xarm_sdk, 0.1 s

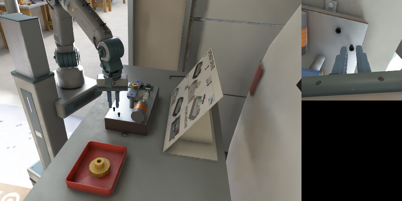R -113 -456 93, -1 0 -100, -60 80 1, 16. Base. Camera -649 -911 573, 73 40 -55, 50 -86 5
arm.set_servo_cartesian([-112.9, -456.2, 93.2, 179.4, -0.3, -143.3])
arm.set_gripper_position(120)
base.move(0.0, 0.0, 0.0)

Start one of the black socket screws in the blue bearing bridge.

arm.set_servo_cartesian([-113.0, -456.0, 83.5, 179.5, -0.3, -143.4])
base.move(0.0, -0.1, 0.0)
